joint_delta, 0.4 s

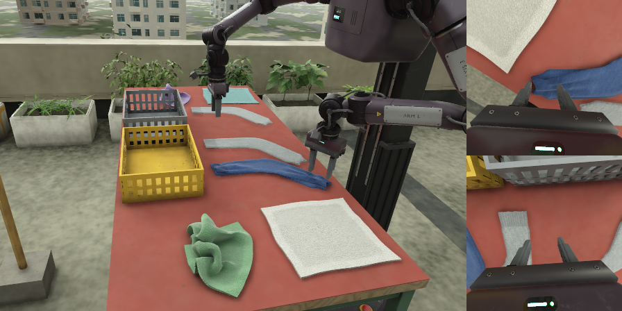R joints 59 66 -87 96 -66 -14 116, 414 -350 901, 0 1 -100, 0 -100 -1, 54. L joints -28 31 -46 123 13 -82 73, 182 90 857, 0 0 -100, 53 -85 0, 51. Torso joints 872. Base. Camera 721 918 1391, -26 -85 -47, -96 27 5

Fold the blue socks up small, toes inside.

L533500447469525510546490 B500500500
